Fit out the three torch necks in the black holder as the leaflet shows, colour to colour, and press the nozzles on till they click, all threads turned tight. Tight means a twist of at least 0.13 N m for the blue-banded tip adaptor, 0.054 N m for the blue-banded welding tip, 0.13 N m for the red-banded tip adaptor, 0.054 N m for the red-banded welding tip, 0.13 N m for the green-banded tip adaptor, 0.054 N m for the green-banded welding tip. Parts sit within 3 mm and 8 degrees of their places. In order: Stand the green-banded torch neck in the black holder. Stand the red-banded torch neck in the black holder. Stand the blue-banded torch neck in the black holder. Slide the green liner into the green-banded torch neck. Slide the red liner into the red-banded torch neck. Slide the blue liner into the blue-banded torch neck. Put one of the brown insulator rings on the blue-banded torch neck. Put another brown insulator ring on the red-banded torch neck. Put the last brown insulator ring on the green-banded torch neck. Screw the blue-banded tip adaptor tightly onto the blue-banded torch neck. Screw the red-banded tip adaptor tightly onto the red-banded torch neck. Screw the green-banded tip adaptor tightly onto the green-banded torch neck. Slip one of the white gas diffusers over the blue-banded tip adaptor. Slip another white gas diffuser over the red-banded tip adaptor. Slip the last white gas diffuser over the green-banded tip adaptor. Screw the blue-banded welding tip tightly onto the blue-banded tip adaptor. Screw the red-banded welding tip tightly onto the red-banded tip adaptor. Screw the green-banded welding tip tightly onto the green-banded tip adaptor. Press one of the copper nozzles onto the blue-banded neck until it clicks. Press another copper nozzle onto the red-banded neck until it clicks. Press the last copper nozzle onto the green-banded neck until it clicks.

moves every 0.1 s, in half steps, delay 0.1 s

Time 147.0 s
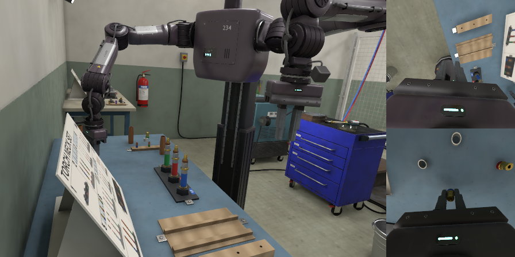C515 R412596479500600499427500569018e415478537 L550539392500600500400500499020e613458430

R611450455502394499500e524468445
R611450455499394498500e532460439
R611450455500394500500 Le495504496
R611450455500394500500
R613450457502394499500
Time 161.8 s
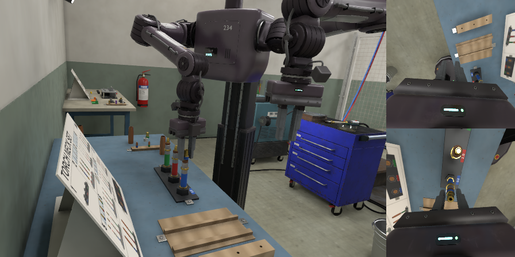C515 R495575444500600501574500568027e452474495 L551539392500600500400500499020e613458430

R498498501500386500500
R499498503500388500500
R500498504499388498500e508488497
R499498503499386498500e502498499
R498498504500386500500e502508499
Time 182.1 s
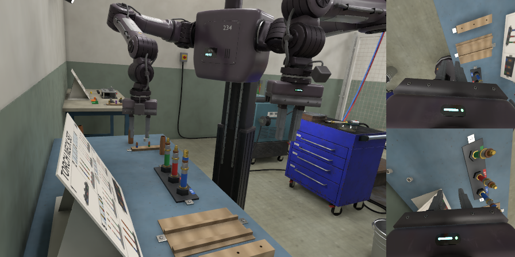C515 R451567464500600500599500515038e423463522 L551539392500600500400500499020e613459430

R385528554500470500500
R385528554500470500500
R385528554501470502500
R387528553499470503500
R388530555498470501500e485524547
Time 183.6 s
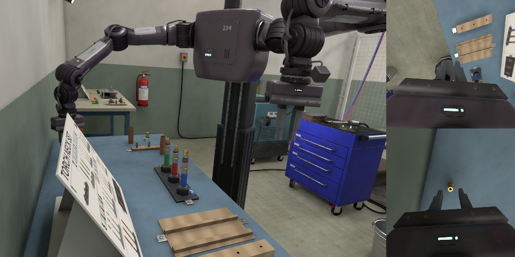C515 R377594498500600500565500576038e413480548 L550539392500600500400500499020e613459430

hold
R501498502
hold
hold
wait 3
R504498502
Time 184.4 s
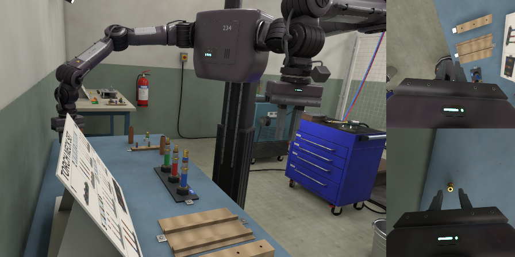C515 R377594498500600500565500576038e413480548 L550539392500600500400500499020e613459430

hold
hold
hold
R502518499501500502500
R503538498
R503546498
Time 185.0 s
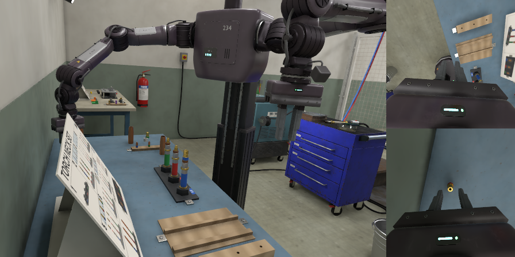C515 R378595498500600500565500576038e413481547 L550539392500600500400500499020e613459430

R502542499
R503534501
R502526503500500500462
R500512504
hold
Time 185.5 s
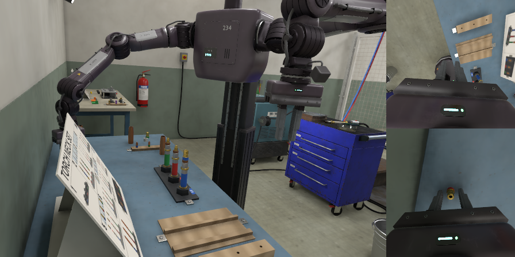C515 R378606497500600501565500576038e416489542 L550539392500600500400500499020e613459430

hold
R503498501
hold
hold
hold
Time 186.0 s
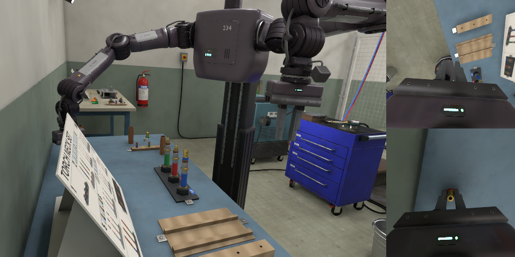C515 R378607497500600501565500576018e416489542 L550539392500600500400500499020e613459430

R510480501500484500500
R521462496500466500500
R546452490500438500500
R574452482500412500500e489460516
R588454478500400500500e492470514
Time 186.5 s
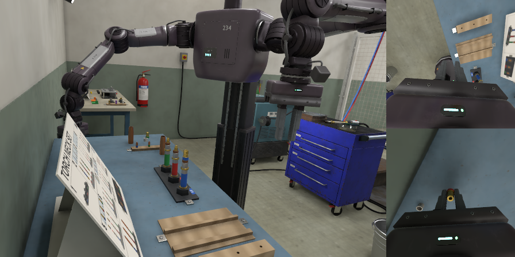C515 R385599495499600500534500594018e413482545 L550539392500600500400500499020e613459430

R589460477500396500500
R591462475500396500500e498478494
R593462474502396499500
R593462474501394497500
R591464475501394497500e505480471
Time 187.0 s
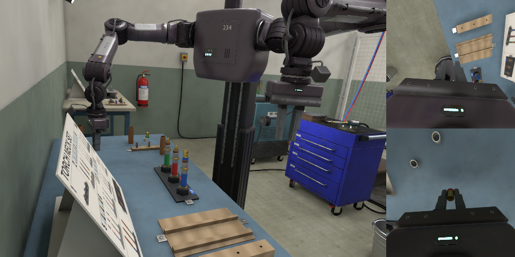C515 R411588487499600500439499579018e412474547 L550539392500600500400500499020e613458430

R591464475500396500500e507482470
R591464475500396500500e507494470
R593462474500396500500
R593464474500396500500
R591464475500396500500
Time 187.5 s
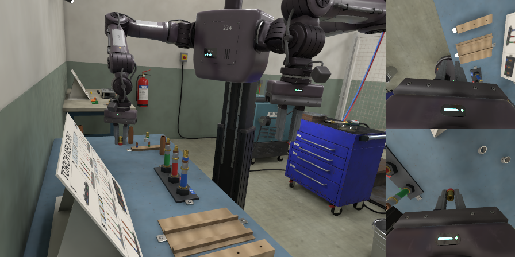C515 R436578479499600499401499490018e414469540 L551539392500600500400500499020e613459430

R592464477501396497500
R591464475501394497500
R591464475500394500500
R591464475500396500500e548462434
R591466475500398500500e553458438
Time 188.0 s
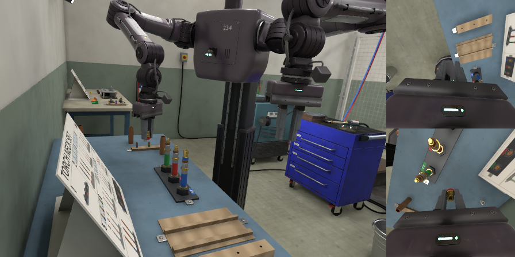C515 R462568471500600500457500410018e422460524 L551539392500600500400500499020e613459430

R588470478500402500500
R584478480500406500500
R569492482499420498500
R551504487501438497500
R529512493500458500500
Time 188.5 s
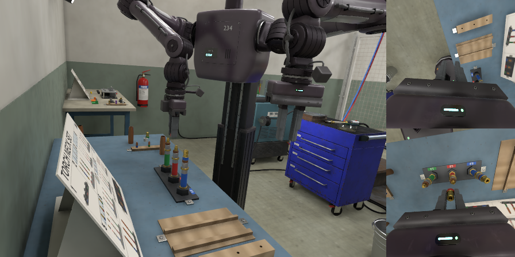C515 R484563465501600500540500408018e437452508 L551539392500600500400500499020e613459430

R512516500500474500500
R502512503499488498500
hold
R498498504500500500500
hold
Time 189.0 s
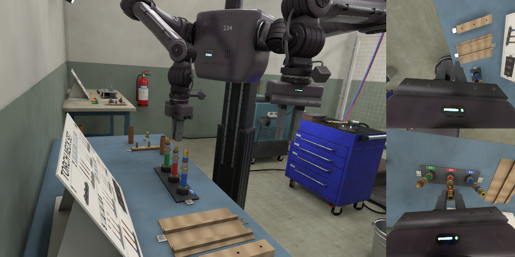C515 R486566464501600500555500417018e441452505 L550539392500600500400500499020e613459430

hold
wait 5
R498498504
hold
hold
hold
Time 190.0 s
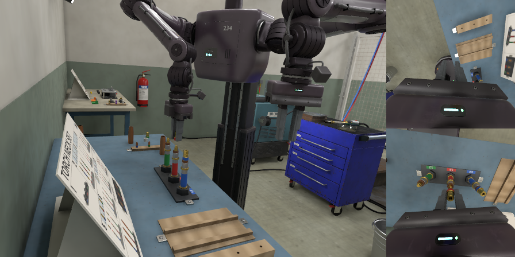C515 R486566464501600501555500417018e441452505 L551539392500600500400500499020e613459430

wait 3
R500514504
R500528504
R499528503
R498524501
R499522503
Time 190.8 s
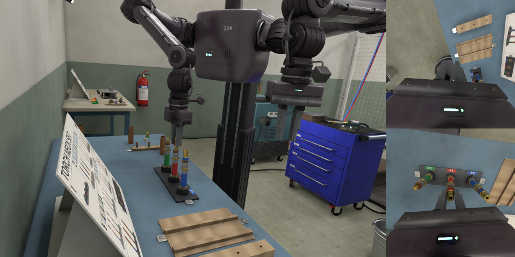C515 R486572464501600501555500417018e441455504 L551539392500600500400500499020e613459430

R499520503
R500512504
R500504504
hold
hold
R500504504501546497500
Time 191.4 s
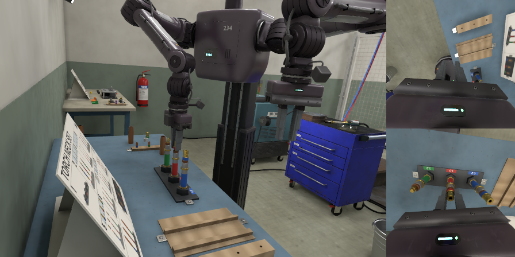C515 R486574464501600500555500417018e442458503 L551539392500600500400500499020e613459430

R500504504501594497500
R500504504500610500500
R500504504500612500500
R500504504500612500500
R500504504500612500500
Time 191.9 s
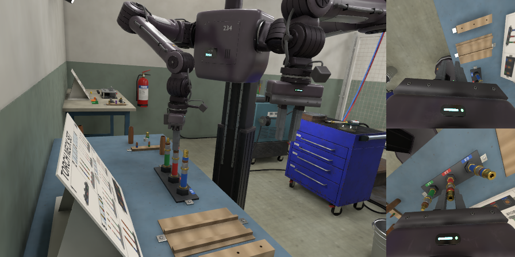C515 R486574464501600500482500402018e437465505 L551539392500600500400500499020e613459430

R500504504499614498500
R500504504499614498500
R500504504500612500500e498532504
R500504504500612500500
R499504503500612500500
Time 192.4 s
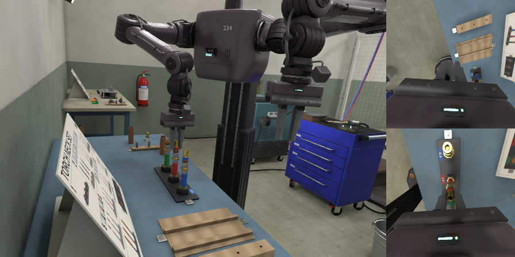C515 R486575465500600498405500469018e434475508 L551539392500600500400500499020e613459430

R499504503500612500500e503520501
R499504503500612500500e505508497
R499504503500614500500e507498493
R499504503500614500500e507502493
R499506503500612500500e506500494
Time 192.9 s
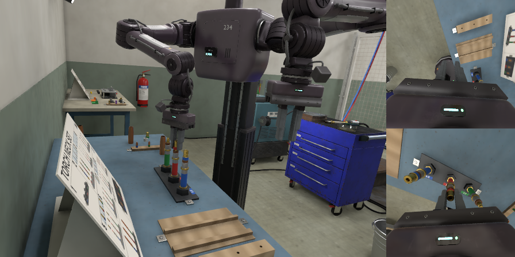C515 R486575465499600499434500575018e434478508 L551539392500600500400500499020e612458430

R499506503500612500500e507502493
R499506503500612500500e507498493
R499506503500612500500e507498493
R499506503500612500500e502504499
R498506504500614500500e503506498
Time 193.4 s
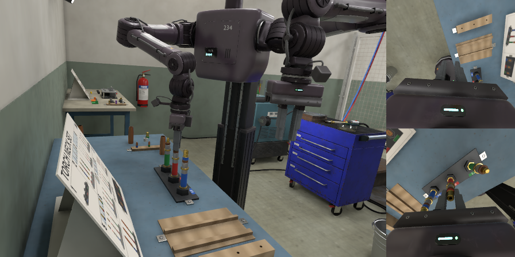C515 R486575464498600500524500597018e435477507 L551539392500600500400500499020e612458430

R498506504499614498500e502502499
R498506504499612498500e502504499
R498506504500612500500e502504499
R498506504500614500500
R499506506500604500500
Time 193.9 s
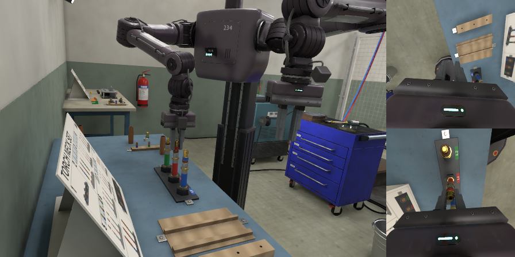C515 R486575464499600501597500526018e435477507 L551539392500600500400500499020e612458430

R499506506500564500500
R500506504500524500500
hold
hold
R499506506500500500510
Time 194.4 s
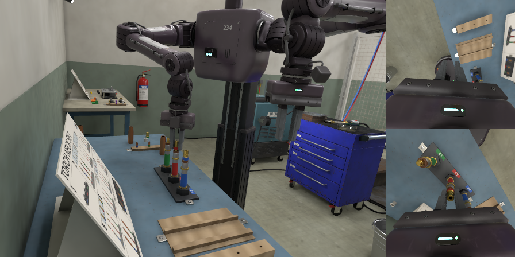C515 R486575464500600501597500476018e434481509 L551539392500600500400500499020e613458430

R499506506500500500509
hold
hold
R499498503499492498500
R499496503499452498500e505482492
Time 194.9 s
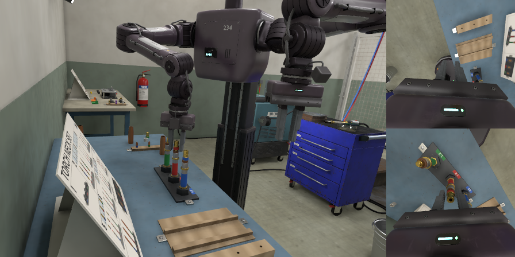C515 R486576464500600501597500477027e434482509 L551539392500600500400500499020e613458430

R499498503500410500500
R501498502500390500500
R501498502500388500500e512466485
R499498503500388500500
R498498504500386500500
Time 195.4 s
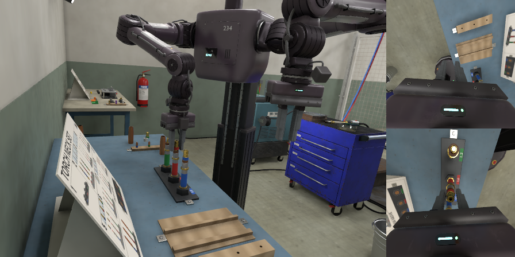C515 R486576464499600501579500561027e436475507 L551539392500600500400500499020e613459430

R499498503499386498500e512466490
R499498503499388498500
R499498503500388500500
R499498503500386500500e519466488
R501498502500386500500
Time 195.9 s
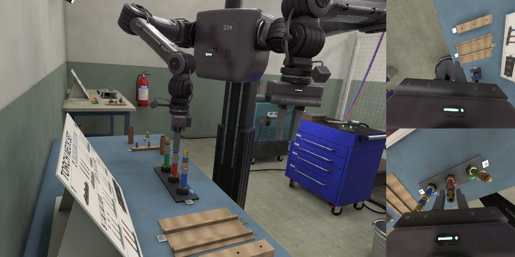C515 R486575464499600500483499598027e439466504 L551539392500600500400500499020e613458430

R501498502500388500500e526460488
R499498503499388498500
R500498504499388498500
R500498504500388500500
R498498504500388500500
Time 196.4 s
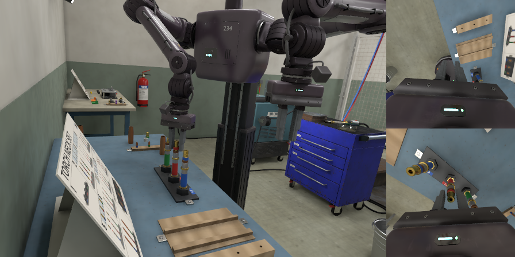C515 R486575464500600499405500531027e445455502 L551539392500600500400500499020e613459430

R499498503500388500500e517482494
R499498503500386500500e503498498
R499498503500386500500e497506499
R499498503500388500500e503502498
R499498503500388500500e505500497
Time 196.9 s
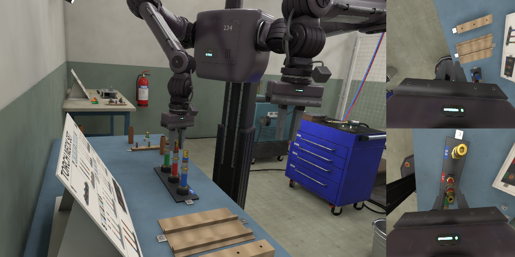C515 R486575464500600500429500430027e448451501 L551539392500600500400500499020e613458430

R500498504500388500500e499506498
R500500504500386500500e503502498
R499500503500394500473e510496496
R499498503500436500500
R499498503500478500500
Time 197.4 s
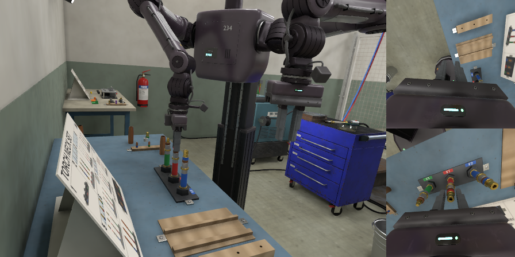C515 R486575464500600500521500402027e449450500 L551539392500600500400500499020e613459430

hold
R499498503
hold
R499498503500510500500
R499498503500550500500
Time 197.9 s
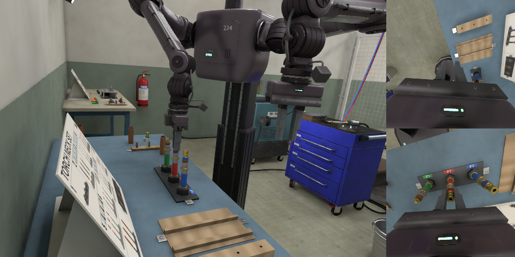C515 R486575464500600500525500403018e449450500 L551539392500600500400500499020e613459430

R499498503500590500500
R499498503500608500500
R499498503500612500500
R500498504500614500500
R500498504500614500500
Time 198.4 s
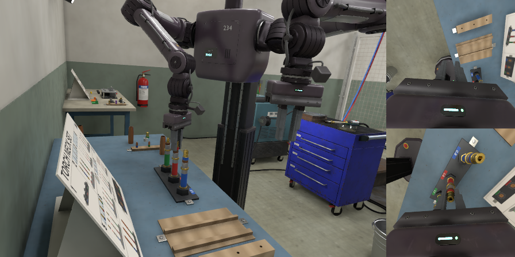C515 R486575464500600500440500420018e443457502 L551539392500600500400500499020e613459430

R500498504500612500500
R499498503500612500500
R499498503500612500500
R499498503500612500500
R499498503500614500500e495530503
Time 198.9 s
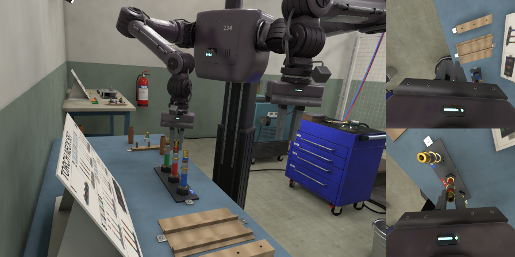C515 R486575464500600500401500516018e436468506 L551539392500600500400500499020e613459430

R499498503501614502500
R500498504501612502500
R500498504500612500500
R499498503500612500500e495528508
R499498503500614500500e503508498
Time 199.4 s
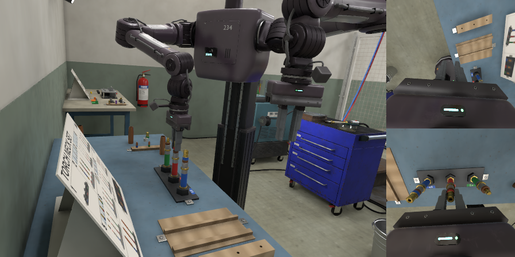C515 R486575464500600500479500598018e434479509 L551539392500600500400500499020e613458430

R500498504500614500500e502502499
R500498504500612500500e506496494
R499498503500612500500e506498494
R499498503500614500500e506498494
R499498503500614500500
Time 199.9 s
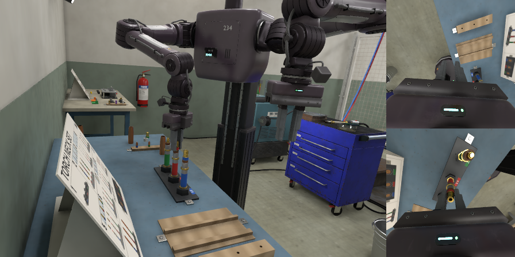C515 R486575464500600500569500572018e434478509 L551539392500600500400500499020e613459430

R499498503500612500500e502502499
R499498503500612500500
R500498504500606500500e501514502
R500498504500566500500
R499498503500522500500
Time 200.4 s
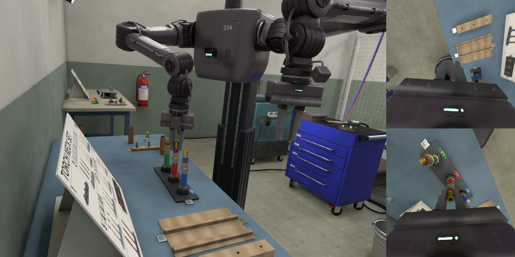C515 R486575464500600500598500480018e434481509 L551539392500600500400500499020e613458430

hold
hold
R499498503500500500510
R499498503500500500509
hold
hold
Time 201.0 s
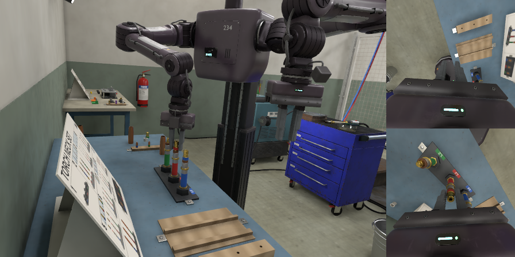C515 R486575464500600500597500475028e434481509 L551539392500600500400500499020e613458430

R500498504500492500500
R502498503500452500500
R501500502500408500500
R499500503500390500500
R499498503500388500500e509468487
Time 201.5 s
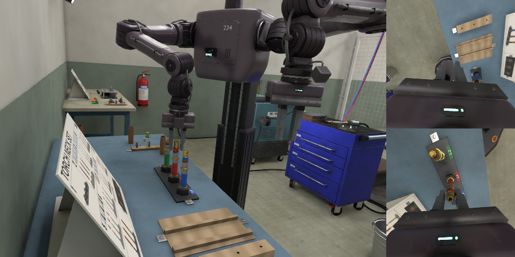C515 R486575464500600500597500523027e434479509 L551539392500600500400500499020e613458430

R499498503500386500500 Le493496497
R499498503500386500500
R499498503500388500500
R499500506500388500500e512470490
R499498503499388498500
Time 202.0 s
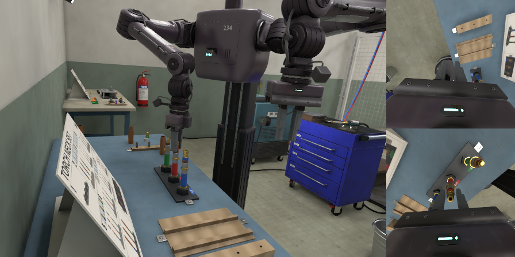C515 R486575464500600500526500597027e437470506 L551539392500600500400500499020e613458430

R499498503499388498500e517462489
R499498503500386500500
R499498503500386500500
R499498503500388500500
R499498503500388500500e530460488
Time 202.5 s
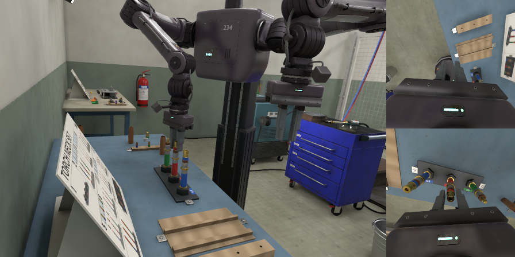C515 R486575464500600501426500567027e441460503 L551539392500600500400500499020e613458430

R499498503500388500500
R499498503499388498500
R499498503499388498500e516484495
R499500503500388500500e505498497
R500500504500386500500e505500497
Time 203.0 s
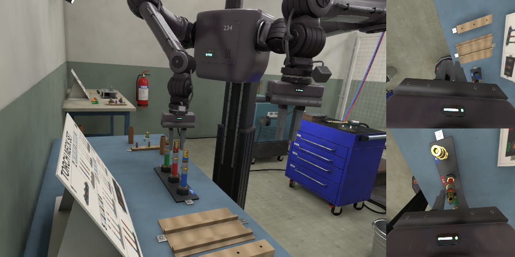C515 R486575464500600500406500467027e448451501 L551539392500600500400500499020e613458430

R499498503500386500500e502500499
R499498503500388500500e496506500
R499500503500388500500e497506499
R499500503499388498500e502500499
R499498503500396500473e502500499
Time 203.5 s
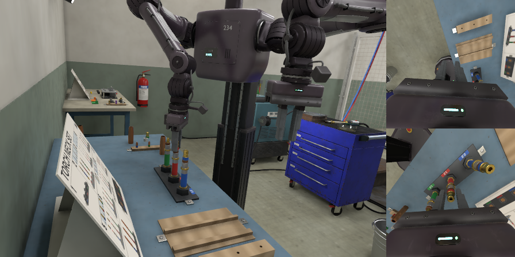C515 R486575464500600500486500401027e448451500 L551539392500600500400500499020e613458430

R500498504500434500500
hold
hold
R499498503500500500500
hold
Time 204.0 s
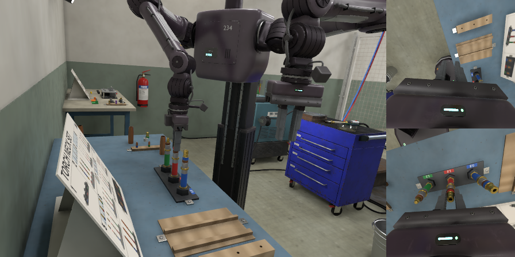C515 R486575464500600500525500403018e448451500 L551539392500600500400500499020e613458430

R499498503500508500500
R499498503500548500500
R499498503500592500500
R499498503500610500500
R499498503500612500500
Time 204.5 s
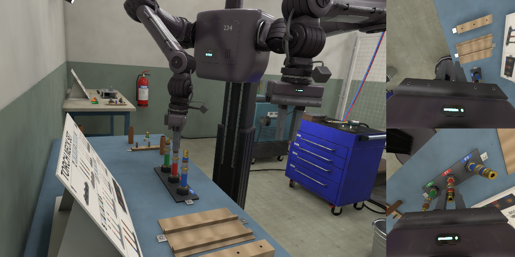C515 R486575464500600500478500402018e445454501 L551539392500600500400500499020e613458430

R499498503498612501500
R499498503498614501500
R499498503500612500500
R499500503500612500500
R499500503500614500500e488532507
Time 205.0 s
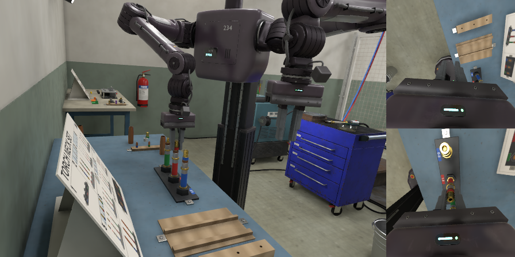C515 R486575464500600500404500473018e438465504 L551539392500600500400500499020e613458430

R499498503498612501500
R499498503498612501500
R500498504500614500500
R500500504500614500500
R499500503500612500500
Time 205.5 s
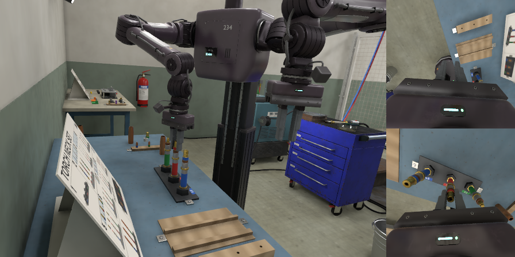C515 R486575464500600500432500573018e435475508 L551539392500600500400500499020e613458430

R501500502500612500500e499518503
R502500503500612500500e504498495
R502500503500612500500e504496495
R499500503500614500500e502502499
R499500503500614500500e500500500
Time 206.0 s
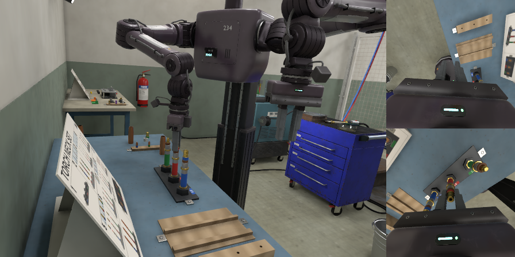C515 R486575464500600500532500595018e434478508 L551539392500600500400500499020e613458430

R499500503500612500500e500502500
R499500503500612500500e502500499
R499500503500614500500e502502499
R499500503500614500500
R499498503500604500500
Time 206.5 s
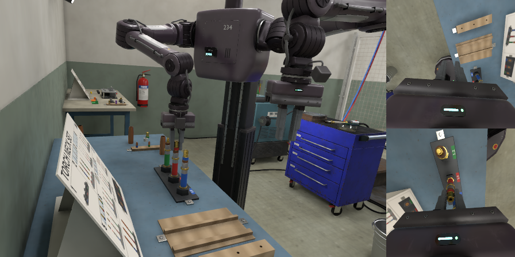C515 R486575464500600500599500515018e434479509 L551539392500600500400500499020e613458430

R499498503500564500500
R499498503500522500500
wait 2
R500498504500500500510
R499498503500500500509
hold
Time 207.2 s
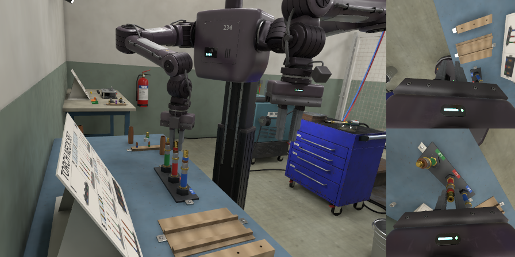C515 R486575464501600500597500476018e433483510 L551539392500600500400500499020e613458430

hold
hold
hold
R502500503498474501500e505488492
R500500504498428501500
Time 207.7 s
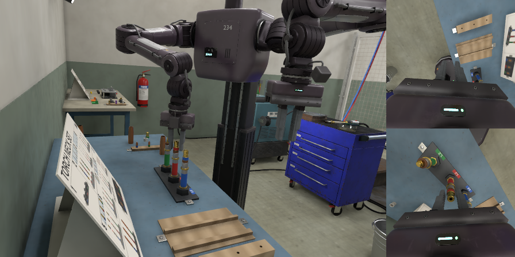C515 R486575464500600500598500478027e433483510 L551539392500600500400500499020e613458430

R499498503500396500500
R499498503500388500500e509468487
R499498503500388500500
R499498503500388500500
R499498503500388500500e513466487
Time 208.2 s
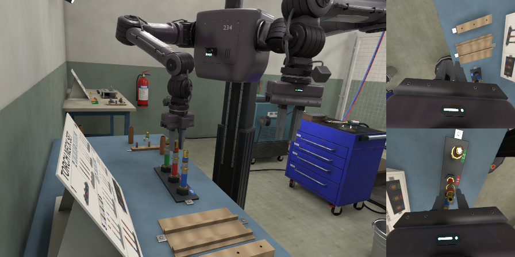C515 R486575464500600500572500570027e435475508 L551539392500600500400500499020e613458430

R499500503500386500500
R499498503500386500500
R500498504500388500500e514464489
R499498503500388500500
R499500503500386500500
